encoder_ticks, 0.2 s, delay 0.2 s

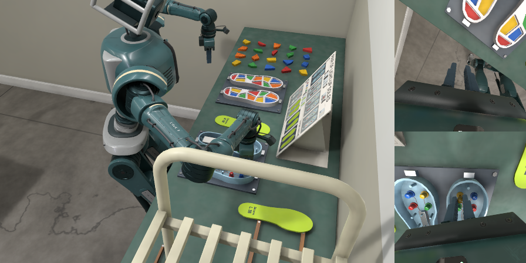R joints 78 60 -93 117 78 -81 65, 388 -247 891, 0 0 -100, -11 -99 0, 13. L joints 94 93 -96 129 88 -88 36, 308 380 973, 1 0 -100, 0 -100 0, 20. Torso joints 415. Base. Camera 191 -1176 1850, 2 76 -65, 100 -5 -2
2931,2733,989,3383,2938,1131,2783,13,3115,3109,960,3517,3054,1042,2455,20,415,0,0,2048

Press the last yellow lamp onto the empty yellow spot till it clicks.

2910,2725,967,3367,2911,1164,2784,0,3114,3107,960,3516,3054,1042,2455,20,415,0,0,2048
